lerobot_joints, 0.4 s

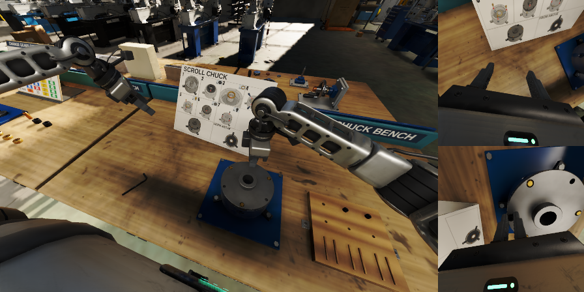R joints 68 10 -73 89 -113 102 153, 424 15 110, -1 1 -100, -98 -18 0, 12. L joints 101 84 -99 96 -75 65 -29, 468 415 209, 40 -30 -86, -61 -80 0, 70. Torso joints 480. Base. Head 19 47. Camera 115 26 492, 65 22 -73, 32 -95 0
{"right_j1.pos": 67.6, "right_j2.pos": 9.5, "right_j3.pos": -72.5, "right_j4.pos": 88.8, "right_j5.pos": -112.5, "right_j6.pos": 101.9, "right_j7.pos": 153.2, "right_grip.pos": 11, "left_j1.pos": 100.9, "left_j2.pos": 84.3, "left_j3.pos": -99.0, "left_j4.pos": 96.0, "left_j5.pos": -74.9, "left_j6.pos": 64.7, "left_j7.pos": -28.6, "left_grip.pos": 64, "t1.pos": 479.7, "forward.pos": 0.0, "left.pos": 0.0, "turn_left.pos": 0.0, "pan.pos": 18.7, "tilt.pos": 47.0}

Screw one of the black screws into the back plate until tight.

{"right_j1.pos": 67.3, "right_j2.pos": 9.4, "right_j3.pos": -72.3, "right_j4.pos": 88.9, "right_j5.pos": -112.9, "right_j6.pos": 102.1, "right_j7.pos": 156.3, "right_grip.pos": 0, "left_j1.pos": 100.9, "left_j2.pos": 84.3, "left_j3.pos": -99.0, "left_j4.pos": 96.0, "left_j5.pos": -74.9, "left_j6.pos": 64.7, "left_j7.pos": -28.6, "left_grip.pos": 64, "t1.pos": 479.6, "forward.pos": -0.1, "left.pos": 0.0, "turn_left.pos": 0.0, "pan.pos": 18.7, "tilt.pos": 46.9}
